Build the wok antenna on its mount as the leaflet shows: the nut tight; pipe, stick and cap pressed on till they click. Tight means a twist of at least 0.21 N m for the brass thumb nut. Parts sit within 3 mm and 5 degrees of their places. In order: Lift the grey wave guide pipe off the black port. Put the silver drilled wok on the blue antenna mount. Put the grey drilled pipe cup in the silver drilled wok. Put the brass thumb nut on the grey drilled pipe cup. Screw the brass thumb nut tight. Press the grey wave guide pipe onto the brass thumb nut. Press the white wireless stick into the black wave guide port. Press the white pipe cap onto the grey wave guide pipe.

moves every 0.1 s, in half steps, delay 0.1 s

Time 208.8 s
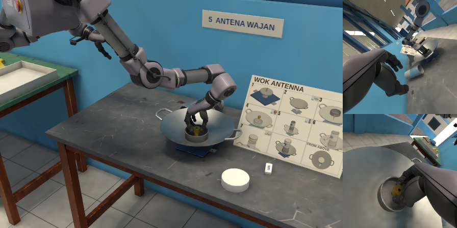C529 R525695571500600500405500530024t515525625i522565626m505563625r488562621l469562610e480621539 L434644655554584495427550546050t515485624i523421625m505421625r486421622l465420609e319617634

R502500498500540500500t502522494i500494498m500498499
R498502498500570500500t502521494i499491497m500496499
R498502500500598500500t503520494i499489497m500493498r500499500l500499500
R496502500502610500500
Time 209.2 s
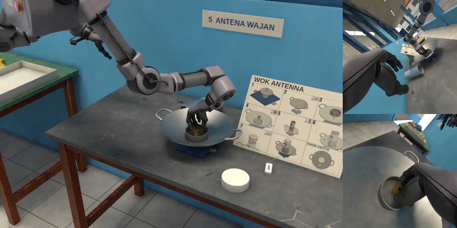C529 R526695570500600498427501569021t513529624i522566625m505564625r488560621l469561610e475624526 L434644655554584495427550546050t515485624i523421625m505421625r486421622l465420609e319617635

R496500500502614500500t504519494r500499500
R496500500502614500500
R496502500502616500500
R496502500502618498500
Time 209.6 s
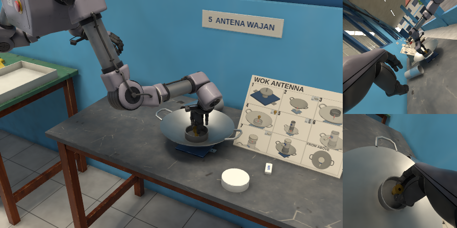C529 R526695570499600499499501600020t513529624i522565626m505564625r488559621l469561610e460628509 L434644655554584495427550546050t515485624i523421625m505421625r486421622l465420609e319617635

R498502502500616498500
R498502502500614498500
R498500502500616498500
R498500502498616498500
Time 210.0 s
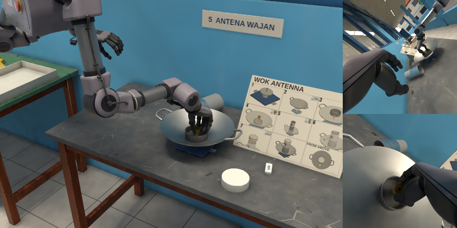C529 R526695570499600500572501569020t514529624i522566626m505564625r488559621l469561610e441632512 L434644655554584495427550546050t515485624i523421625m505421625r486421622l465420609e319617634

R498502502498614498500t505519494i499488496
R498502502498616498500
R498500502498612498500
R500500502498614500500
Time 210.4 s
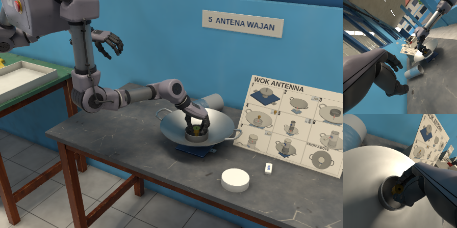C529 R525695570499600501600501498020t515529624i522566625m505564625r488559621l469561610e432634528 L434644655554584495427550546050t515485624i523421625m505421625r486421622l465420609e319617634

R500500502498616500500
R500500502496616500500
R500500502496616500500
R502500502498616500500
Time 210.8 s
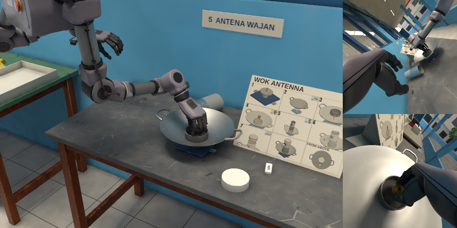C529 R525695570500600501567501425020t515529624i522566625m505563625r488559621l469561610e441632545 L434644655554584495427550546050t515485624i523421625m505421625r486421622l465420609e319617634

R502500500498608500500
R502498500498588502500
R500498500498560502500
R500498500498532502500
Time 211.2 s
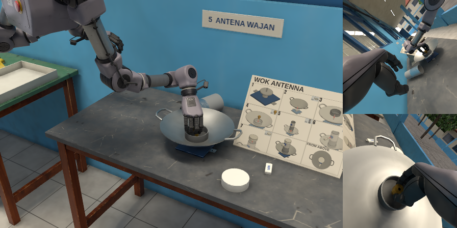C529 R525695571501600501512500401020t515529624i522566625m505563625r488559621l469561610e454628554 L434644655554584495427550546050t515485624i523421625m505421625r486421622l465420609e319617634

hold
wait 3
R502498498
hold
hold
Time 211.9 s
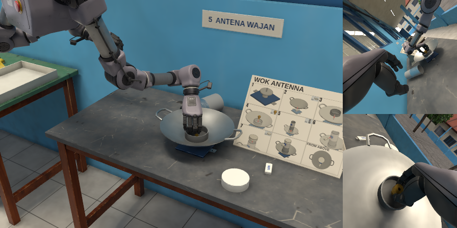C529 R525695571500600500506500400020t515529624i522566625m505563625r488559621l469561610e456627555 L434644655554584495427550546050t515485624i523421625m505421625r486421622l465420609e319617634

R502498498500498500500t501510498i499494499m500497499
R502500498500496500500t500501500i500500501m500499500
R502500498500492500500t500499500i500501500m500501500r500501500l500501500
R500500498500488500500
R500500500500478500500t500500499i500501499m500502499r500502500l500502500
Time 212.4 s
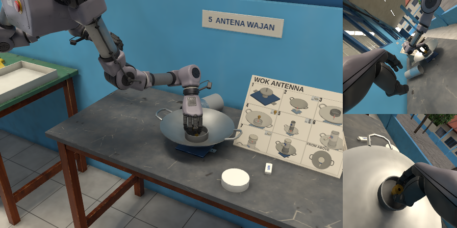C529 R526695570500600500510500401024t515526625i522567626m505564625r488560621l469561610e455627555 L434644655554584495427550546050t515485624i523421625m505421625r486421622l465420609e319617634

R500500500500460500500i500502500m500502500r500502500l500502500
R500502500500430500500t500496500i500505500m500506500r499506500l499505500
R498502500500402500500t500494500i501506500m500508500r499510500l498508500
R498502498500390500500i500504500r499510500l498508500
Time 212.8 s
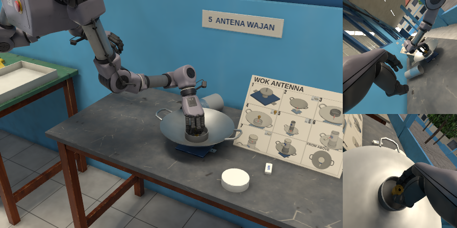C529 R526695570499600500546500411030t515525624i523570625m505568625r488564621l468565610e445631548 L434644655554584495427550546050t515485624i523421625m505421625r486421622l465420609e319617634

R498500498502386498500t500498500i500501500m500502500l499507500
R500500498502386498500i500499500
R500500498502386498500
R500500500502386500500t500501500
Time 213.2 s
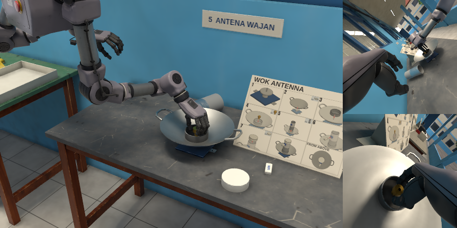C529 R525695570499600499596500470036t515521624i523572625m505572625r487572621l467573610e433633533 L434644655554584495427550546050t515485624i523421625m505421625r486421622l465420609e319617635

R500498500502386500500
R500498500502386500500
R502498500504386500500
R502498500504382500500
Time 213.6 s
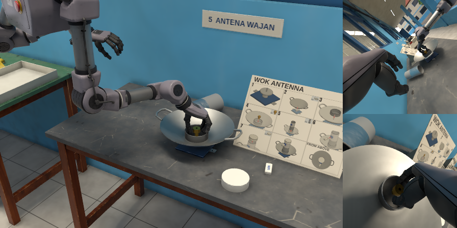C529 R525695570500600498588501548035t515522624i523572625m505572625r487572621l467573610e437633516 L434644655554584495427550546050t515485624i523421625m505421625r486421622l465420609e319617635

R502498500504386500500
R500498502502384502500
R500498502502386504500
R502496502502386504500
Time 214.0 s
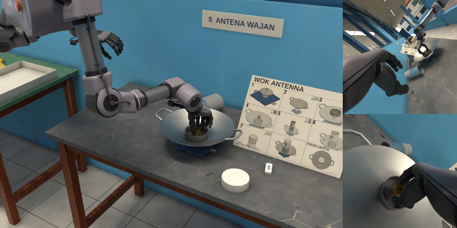C529 R525695570501600498526502597035t515522624i523572625m505572625r487572621l467573610e455629508 L434644655554584495427550546050t515485624i523421625m505421625r486421622l465420609e319617634

R502496500504384504500
R500498500502386504500
R500498502502384504500
R500498504500384502500
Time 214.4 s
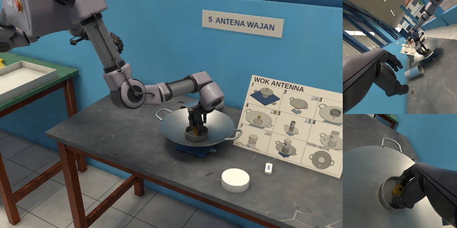C529 R525695570501600499448501585035t515522624i523572625m505572625r487572621l467573610e472625521 L434644654554584495427550546050t515485624i523421625m505421625r486421622l465420609e319617634

R500496504500390502500
R498498502500410504500
R498498502498438504500
R498498500498470502500
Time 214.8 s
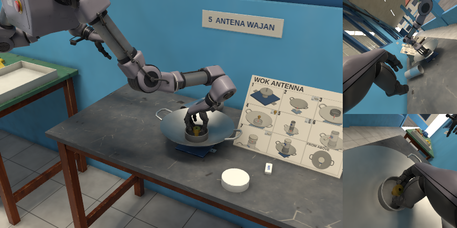C529 R526695570500600501406500533035t515522624i523572625m505572625r487572621l467573610e480621539 L434644655554584495427550546050t515485624i523421625m505421625r486421622l465420609e319617634

R498498500498490502500
hold
hold
hold
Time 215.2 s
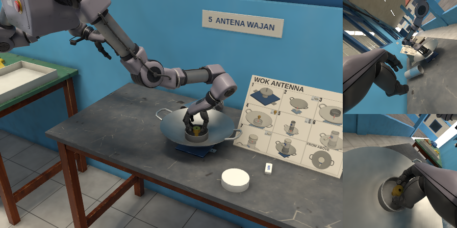C529 R525695570500600500403500525035t515522624i523572625m505572625r487572621l467573610e481620541 L434644655554584495427550546050t515485624i523421625m505421625r486421622l465420609e319617634

hold
hold
R500502500
hold
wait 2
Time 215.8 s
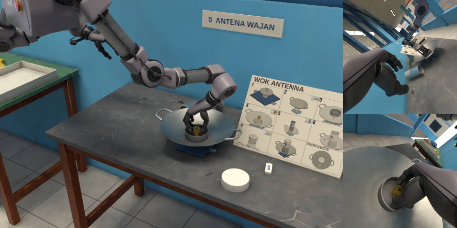C529 R525695570500600500403500525035t515522624i523572625m505572625r487572621l467573610e481620541 L434644655554584495427550546050t515485624i523421625m505421625r486421622l465420609e319617634

Rt500503500i500496500m500497500r500497500l500498500
Rt500504500i500495500m500495500r500495500l501496500
R500500500500502500500t500504500i500495500
Rt500504500i500495500m500495500r500495500l501496500
R500500500500502500500t500499500i500495500m500495500r500495500l501494499
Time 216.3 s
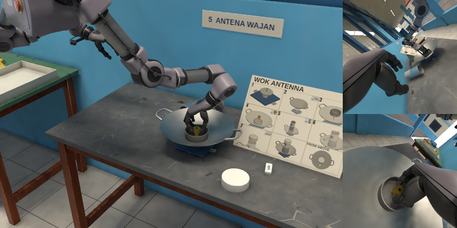C529 R525695570500600500403500526027t515525624i522566625m505567625r487567621l467569610e481620541 L434644655554584495427550546050t515485624i523421625m505421625r486421622l465420609e319617634

R498500500500504500500i500495500m500495500r500495500l501494499
R498500500500506500500i500499500m500495500r500495500l501494500
R500500500500510500500t500505499i500498499m500500499r500495500l501495500
R502500500500524498500t501512498i500497499
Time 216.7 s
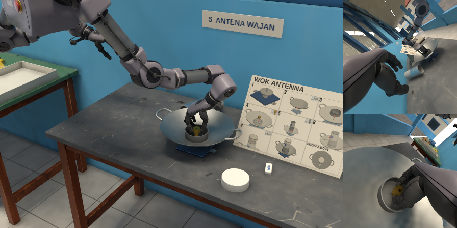C529 R525695570500600500405500530025t515523624i522564626m505563626r488561622l469562609e480621539 L434644655554584495427550546050t515485624i523421625m505421625r486421622l465420609e319617634

R502500500500542498500t501516497i499493498m500499499
R500500498500570500500m500497499
R500500500500596500500i499491498m500494499r500499500l500499500
R500500500500608500500t502514496i499490497m500494498
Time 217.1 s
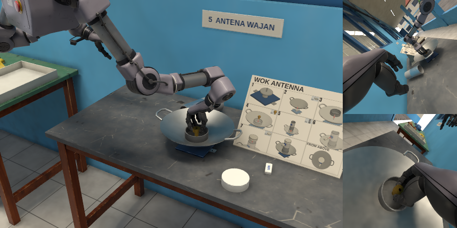C529 R525695570500600499428501569022t514527624i522564626m505565625r488559621l469560609e475624526 L434644655554584495427550546050t515485624i523421625m505421625r486421622l465420609e319617635

R500500500502614500500t503516496i499489497m500493498
R500500500502614498500t503519494i499488496
R500500498500616498500
R500502498500612498500
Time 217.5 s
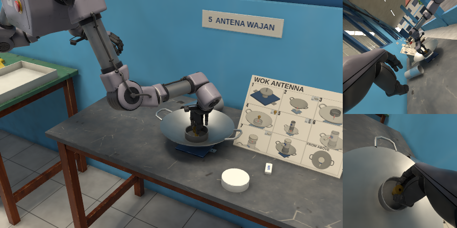C529 R525695571499600499499501600021t514528624i522564626m505565625r488558621l469559609e460628509 L434644655554584495427550546050t515485624i523421625m505421625r486421622l465420609e319617635

R500500498500614498500t503518495m500493497
R500500498500614498500
R500500498498614498500
R498500498498616498500
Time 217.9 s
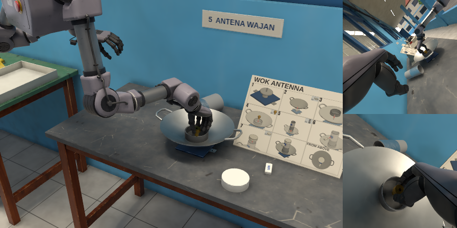C529 R525695571498600500572501570021t515528624i522564626m505565625r488558621l469559609e441632512 L434644655554584495427550546050t515485624i523421625m505421625r486421622l465420609e319617634

R498500498496614498500
R498502498496612498500
R498502500496614498500
R498500500496616500500
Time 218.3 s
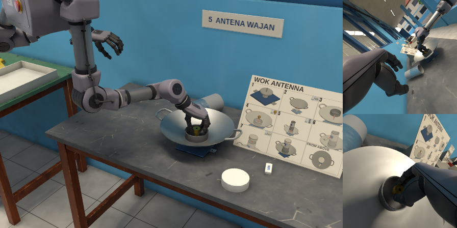C529 R526695571499600501600501497021t515528624i522564626m505565625r488558621l469559609e432634528 L434644655554584495427550546050t515485624i523421625m505421625r486421622l465420609e319617634

R498500498496616500500
R498500498496614500500
R498500500496614502500
R498500500496614502500
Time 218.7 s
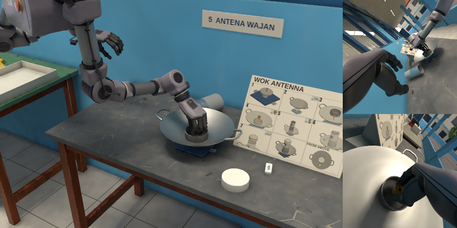C529 R526695571500600501567501426021t515528624i522564626m505565625r488558621l469559609e441632545 L434644655554584495427550546050t515485624i523421625m505421625r486421622l465420609e319617634

R498500500496610502500
R498500500498588502500
R496498500498558502500
R496498500498530502500
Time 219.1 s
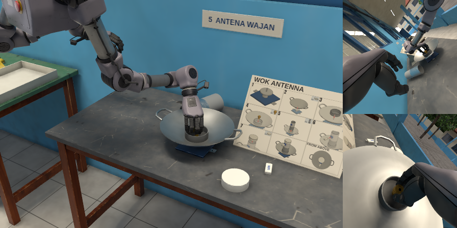C529 R526695570501600500511500401021t516528624i522564626m505565625r488558621l469559609e455627555 L434644655554584495427550546050t515485624i523421625m505421625r486421622l465420609e319617634

Rt501515496
Rt501517495
hold
R498500500500500500500
hold
